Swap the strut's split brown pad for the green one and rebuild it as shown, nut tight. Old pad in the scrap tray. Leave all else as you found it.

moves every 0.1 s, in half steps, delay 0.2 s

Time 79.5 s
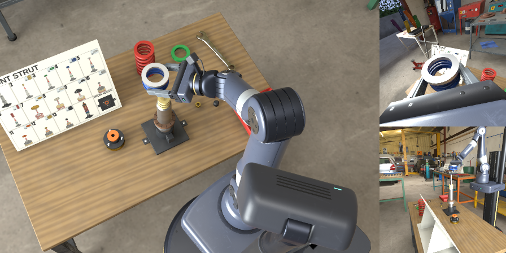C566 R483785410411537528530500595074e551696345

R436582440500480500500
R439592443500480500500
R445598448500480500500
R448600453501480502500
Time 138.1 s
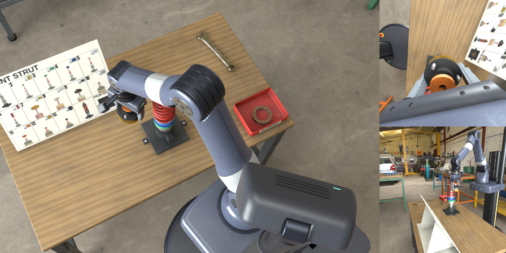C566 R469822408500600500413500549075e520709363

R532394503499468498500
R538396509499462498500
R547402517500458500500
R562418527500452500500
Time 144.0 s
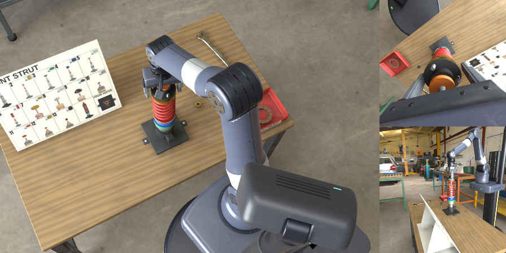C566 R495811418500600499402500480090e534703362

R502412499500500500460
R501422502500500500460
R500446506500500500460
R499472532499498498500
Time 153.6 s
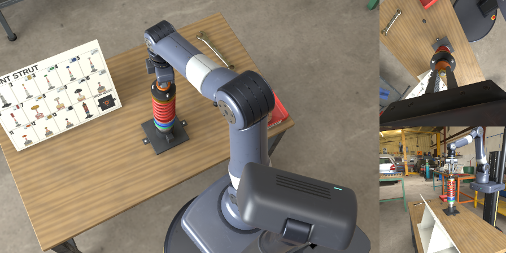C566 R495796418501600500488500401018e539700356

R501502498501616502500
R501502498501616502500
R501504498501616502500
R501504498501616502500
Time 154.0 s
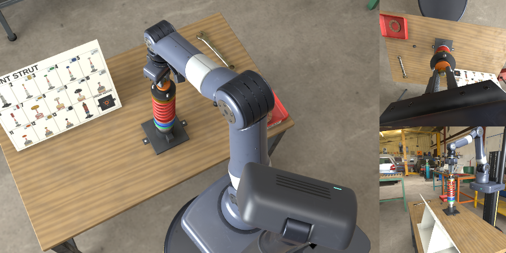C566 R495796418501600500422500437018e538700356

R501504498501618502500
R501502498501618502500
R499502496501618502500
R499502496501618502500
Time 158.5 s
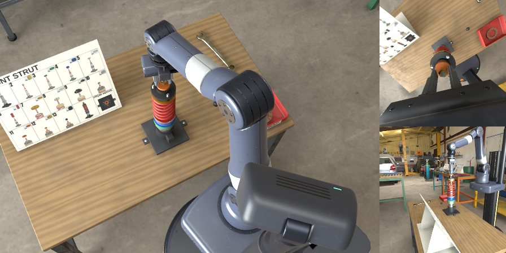C566 R495796418500600500598500518028e538700356

hold
hold
hold
R500498500501508502500
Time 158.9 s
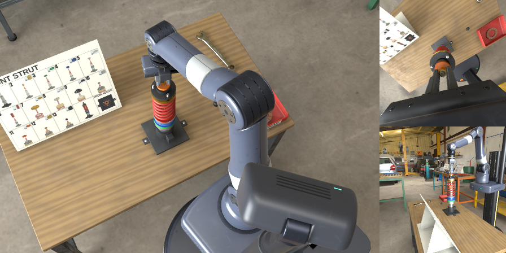C566 R495796417500600500598500518018e539700356

R500498500501548502500
R500498500501592502500
R500498500501612502500
R500498500501616502500
R500498500501616502500
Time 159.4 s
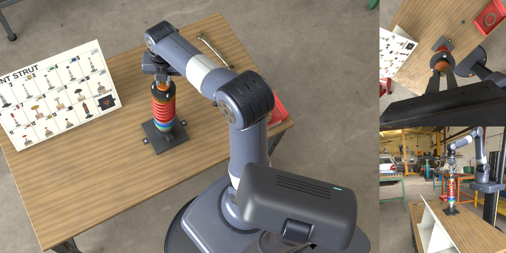C566 R495796417500600500596500472018e539700356

R502498499501616502500
R502498499501616502500
R502498499501616502500
R502498499501614502500
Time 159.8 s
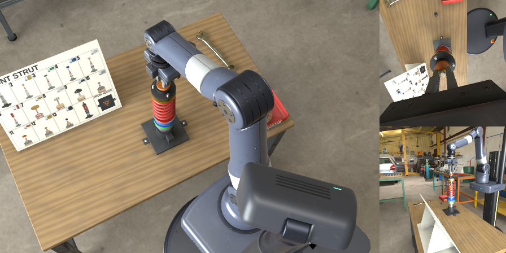C566 R495796418500600500540500408018e538700356

R501498498502614501500
R503498497502614501500
R503498497501616502500
R503498497500616500500
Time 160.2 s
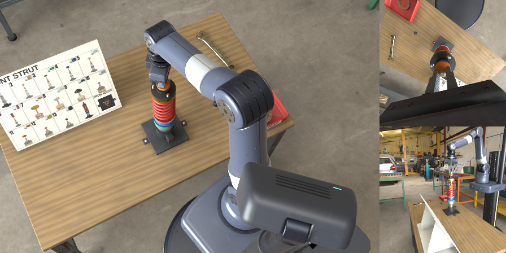C566 R495796418500600500447500415018e538700356

R503498495500616500500
R501498496501616502500
R501498496501614502500
R501498496500616500500
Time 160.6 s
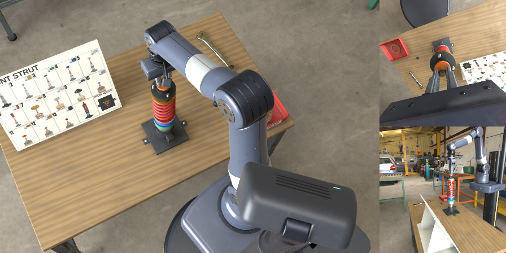C566 R495796418500600500403500476018e538700356

R501498496501618502500
R499498496501616502500
R499498496501616502500
R499498496501616502500
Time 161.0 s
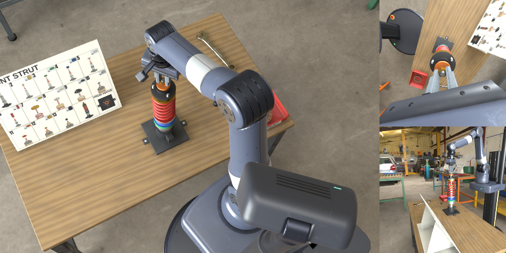C566 R495796418501600500419500559018e538700356

R499498496501614502500
R497498497501616502500
R497498497501606502510
R498498499501568502500
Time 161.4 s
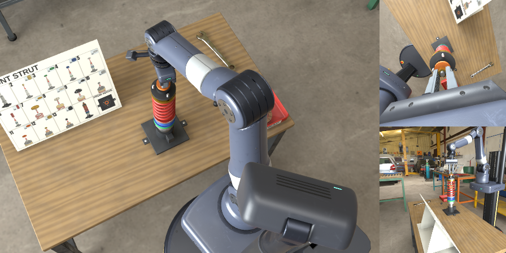C566 R495796418501600500493501600018e538700356

hold
R502500499
hold
hold
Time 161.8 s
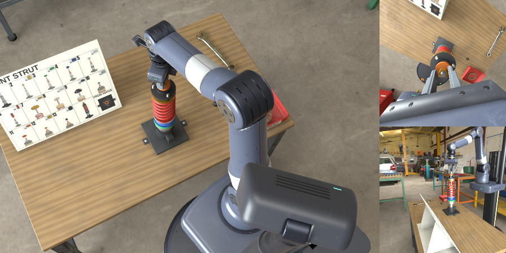C566 R495796418500600500534500594028e538700356

R502498499500452500500
R502498499500404500500
R502500499500384500500
R502500499500382500500
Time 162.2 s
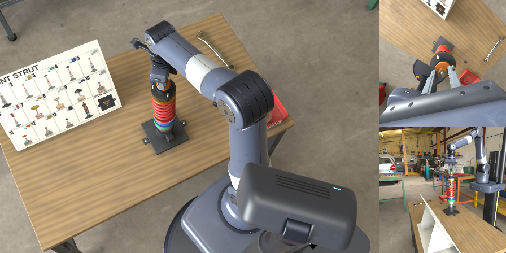C566 R495796418500600500500500600028e538700356

R500500500500384500500
R500498500500384500500
R502500499500384500500
R502500499502384499500
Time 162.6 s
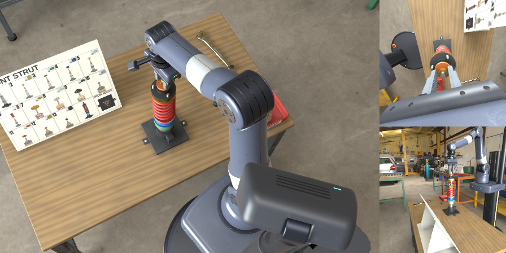C566 R495796418500600500423500564028e538700356

R502498499502384499500
R501498498499384498500
R502500499499382498500
R500500500500382500500
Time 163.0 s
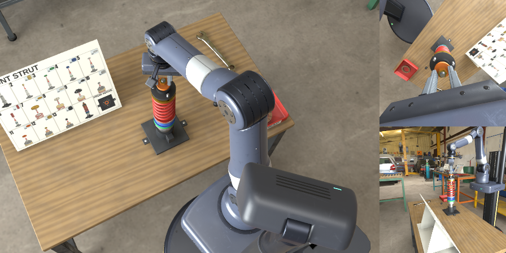C566 R495796417500600500402500483028e539700356

R502498499500386500500
R502498499499384498500
R502500499499386498500
R500500500500382500500
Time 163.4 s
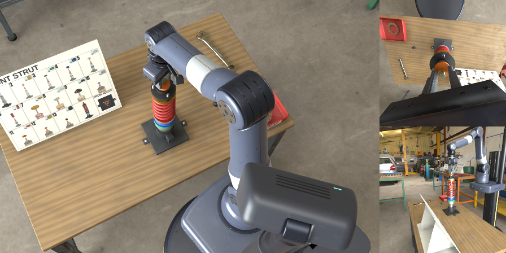C566 R495796418500600500450500413028e539700356

R502500499500384500500
R502498499500384500500
R502498499500386500500
R502500499502384499500
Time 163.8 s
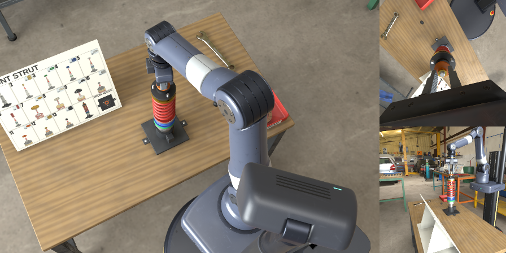C566 R495796418500600500545500411028e538700356

R502500499502384499500
R500498500500382500500
R500498500500384500500
R502500499500394500500
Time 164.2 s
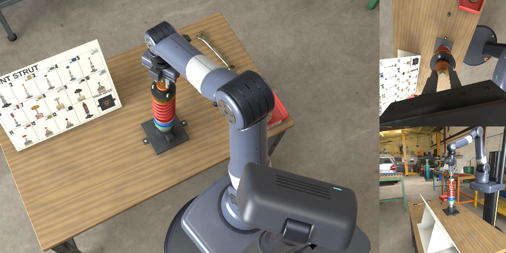C566 R495796418500600500595500468028e539700356

R502500499500434500500
R502500499500476500500
hold
hold
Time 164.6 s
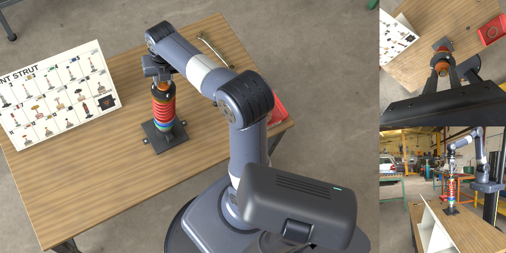C566 R495796418500600500598500518028e539700356

R502498499500502500472
hold
hold
hold
R500500500500508500500
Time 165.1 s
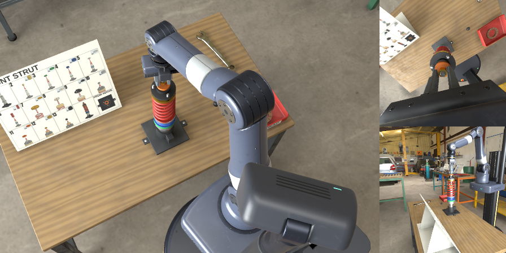C566 R495796418500600500598500518020e539700356

R499500498500548500500
R499500498500590500500
R499500498501612502500
R500500500501618502500
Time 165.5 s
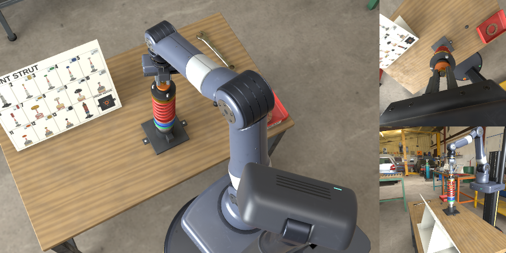C566 R495796418500600500600500493018e538700356

R500500500500614500500
R502500499501616502500
R501500498501616502500
R501500498501616502500
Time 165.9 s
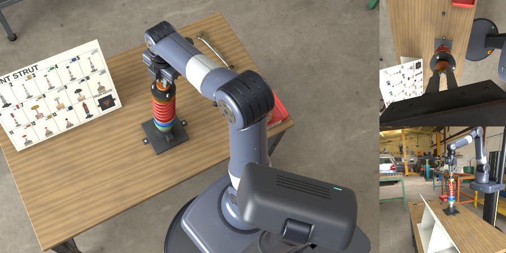C566 R495796418500600500550500413018e538700356

R501500498501616502500
R501500498501614502500
R501500498501616502500
R501500498501616502500
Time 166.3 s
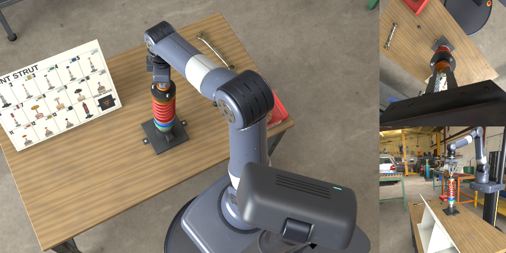C566 R495797418501600500477500403018e538700356

R501500498501616502500
R501500498501616502500
R501500498501616502500
R501500498501618502500
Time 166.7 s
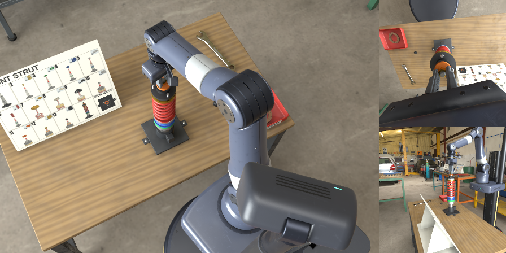C566 R495797418501600500411500455018e538700356

R501500498501614502500
R499500496501614502500
R499500496501614502500
R499500496501616502500
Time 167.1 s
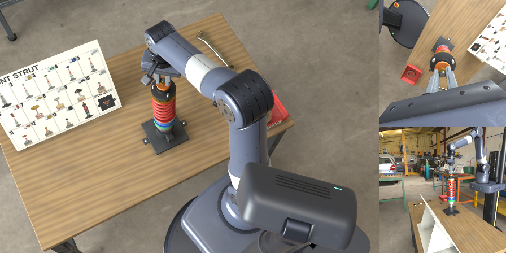C566 R495797418501600500409501540018e538700357

R499500498501616502500
R499500498501616502500
R499500498502616501500
R499500498502608501510
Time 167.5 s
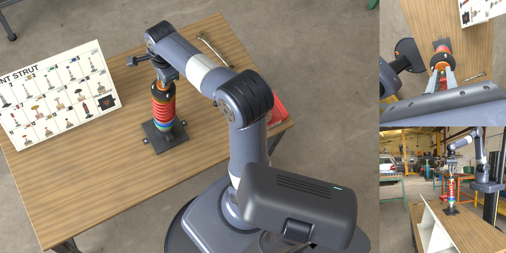C566 R495797418500600499472501596018e538701357

R499500498501568502500
R499500498500524500500
hold
hold
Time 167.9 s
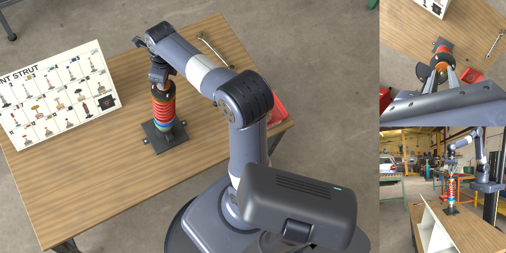C566 R495797417500600499534501594028e538701357

R502498499
hold
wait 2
R502500499500452500500
R502500499500404500500
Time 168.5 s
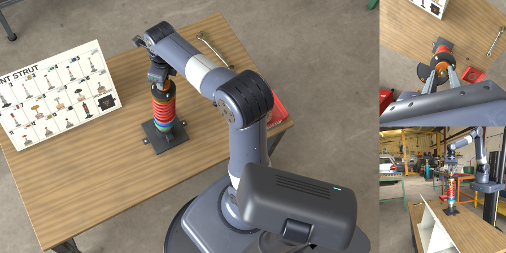C566 R495797417500600500534500594028e538700356

R502498499500386500500
R500498500500386500500
R500498500500382500500
R502500499500384500500
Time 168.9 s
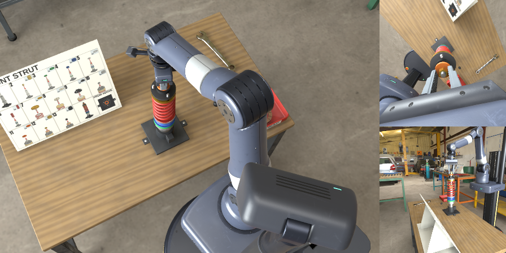C566 R495797417500600500467500594028e538700356

R502500499500384500500
R502500499500384500500
R502498499500384500500
R502498499500382500500
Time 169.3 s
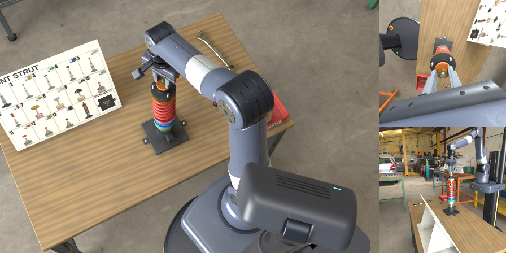C566 R495797418500600500407500536028e538700356

R502500499499382498500
R502500499499384498500
R500500500500384500500
R500498500500384500500
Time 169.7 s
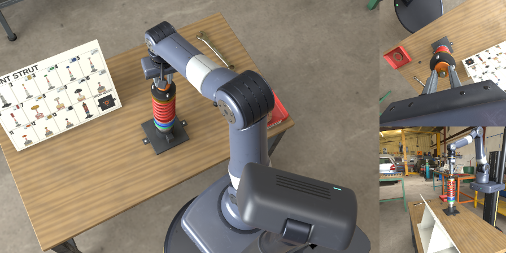C566 R495797418500600500413500451028e538700356

R502498499502384499500
R502500499500386500500
R502500499500384500500
R502500499500386500500
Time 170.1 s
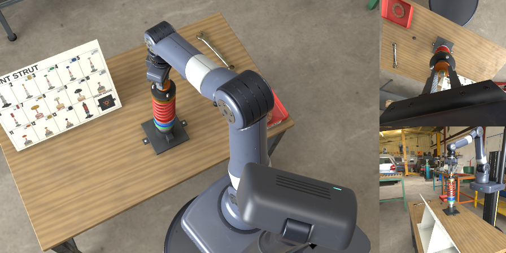C566 R495797418500600500482500402028e538700356

R502498499502384499500
R502498499502384499500
R499500498499386498500
R500500500499384498500
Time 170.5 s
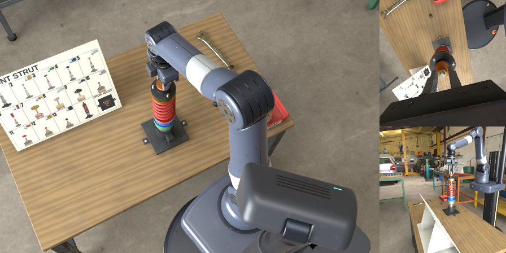C566 R495797418500600500571501430028e539700356

R502500499500382500500
R502498499500394500500
R502498499500430500500
hold
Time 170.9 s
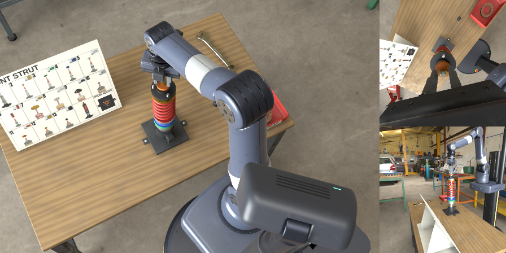C566 R495797418500600500600500498028e538700356

hold
hold
R502500499500500500472
hold
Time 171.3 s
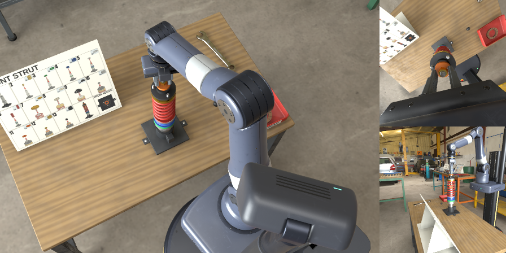C566 R495797418500600500598500518028e538700356

hold
hold
hold
hold
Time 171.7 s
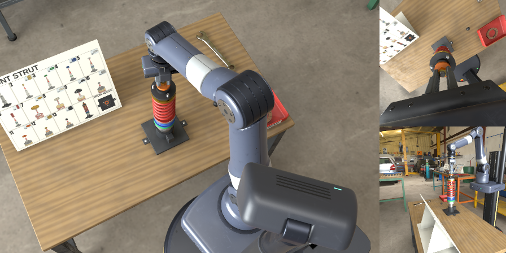C566 R495797418500600500598500518018e538700356

R500498500500526500500
R500498500501572502500
R500498500501604502500
R500498500500616500500
R500498500501616502500
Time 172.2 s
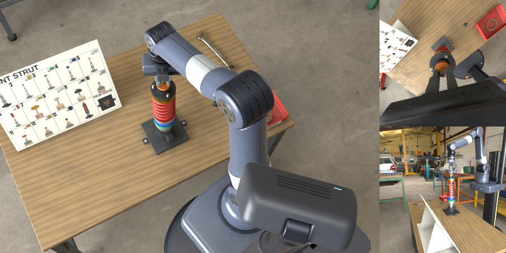C566 R495797418500600500598500482018e538700356

R500498500501616502500
R502500499501616502500
R502498499501616502500
R502498499501614502500
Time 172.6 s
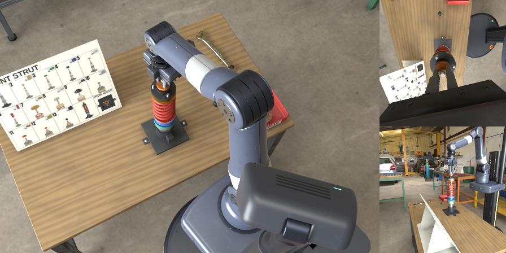C566 R495797418500600500550500413018e538700356

R501498498501618502500
R501498498501616502500
R501498498501616502500
R501498498501616502500
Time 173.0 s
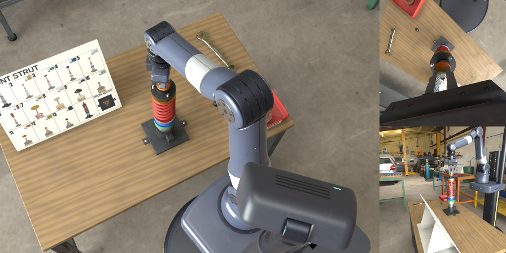C566 R495797418500600500466500406018e538700357

R501500498501614502500
R501500498501616502500
R501500496501616502500
R501500496501614502500
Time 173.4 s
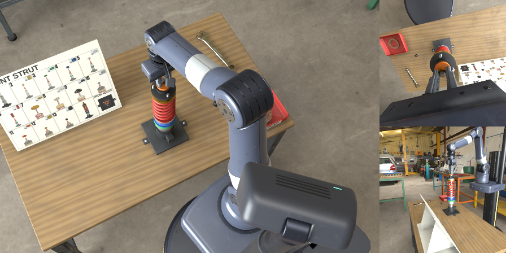C566 R495797418500600500406500466018e538701357

R501498496500616500500
R499498496500616500500
R499498496501616502500
R499498496501616502500
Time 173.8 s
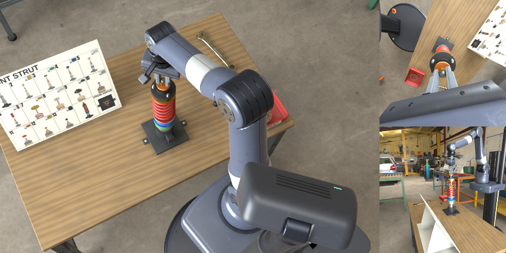C566 R495797418500600500413501550018e538701357

R499498496501614502500
R499498496501614502500
R499500498501616502500
R499500498501590502510
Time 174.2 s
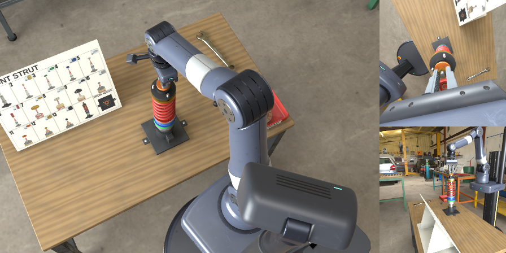C566 R495797418500600499482501598018e538701357

R499498498502542501500
R499498498502512499500
hold
hold
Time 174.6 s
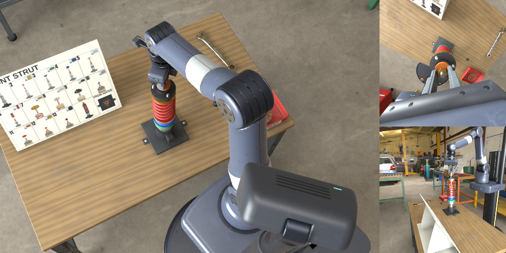C566 R495797418500600500534500594028e538700356

hold
hold
R502500499500452500500
R502500499500404500500
R502500499500386500500
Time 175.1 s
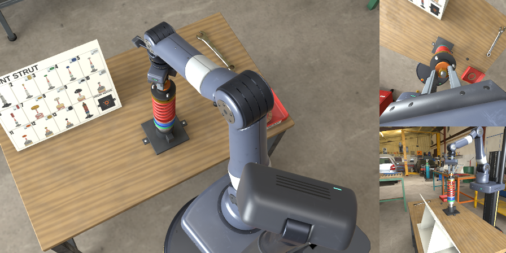C566 R495797418500600500529500596028e538700356

R502498499500384500500
R500498500500386500500
R500498500499384498500
R502500499499386498500
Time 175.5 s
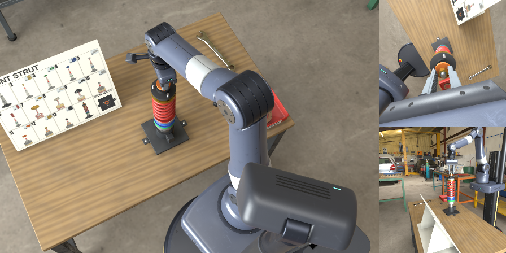C566 R495797418500600500447500585028e538700356

R502500499500382500500
R502500499500384500500
R502498499500382500500
R502498499499384498500
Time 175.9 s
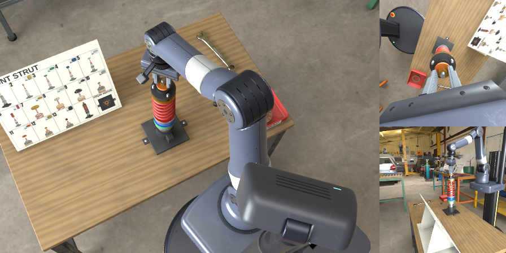C566 R495797418500600500401500514028e538700356

R502500499499384498500
R500500500500384500500
R500500500500384500500
R502498499500384500500
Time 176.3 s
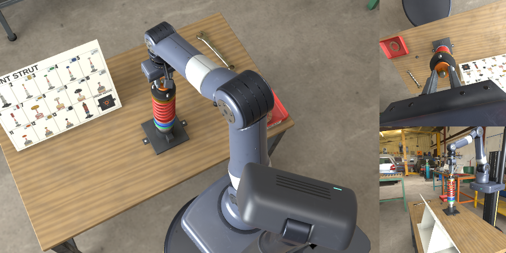C566 R495797418500600500433500426028e538700356

R502498499500382500500
R502498499502386499500
R502500499502384499500
R501500498499384498500
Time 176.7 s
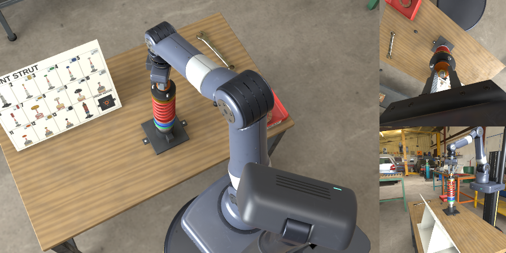C566 R495797418500600500503500400028e538700356

R500500500499384498500
R500500500500382500500
R502498499500382500500
R502498499500386500500
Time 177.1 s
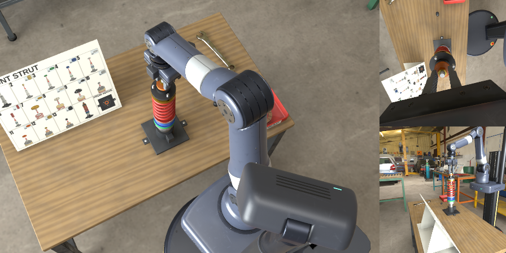C566 R495797418500600500579500438028e538701357

R502498499500390500500
R502500499500434500500
R502500499500478500500
hold
